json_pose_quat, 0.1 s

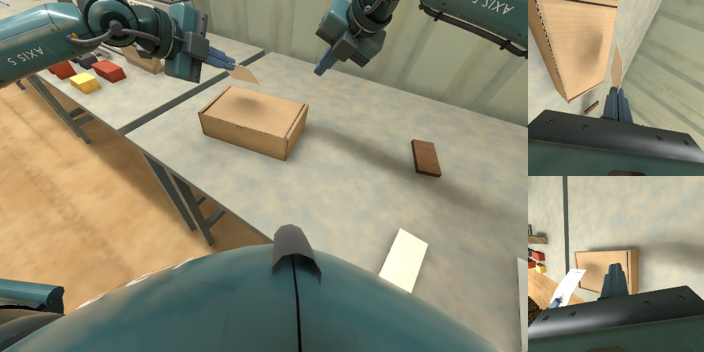R 598 -66 1041, 42 36 -83, -13 -89 -44, 0. L 560 134 1058, 61 -59 -53, 55 -17 82, 0. Base. Head 6 51. Camera 105 8 1256, 62 7 -78, 11 -99 0
{"right": {"position": [0.598, -0.066, 1.041], "rotation": [0.210, -0.951, 0.110, -0.197], "gripper": 0.000}, "left": {"position": [0.560, 0.134, 1.058], "rotation": [0.466, 0.755, 0.445, 0.126], "gripper": 0.000}, "base": [0.000, 0.000, 0.000], "head": [0.107, 0.891]}

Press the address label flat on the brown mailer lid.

{"right": {"position": [0.619, -0.052, 1.008], "rotation": [0.243, -0.949, 0.130, -0.155]}, "left": {"position": [0.573, 0.092, 1.045], "rotation": [0.466, 0.754, 0.445, 0.129], "gripper": 0.001}, "head": [0.107, 0.890]}
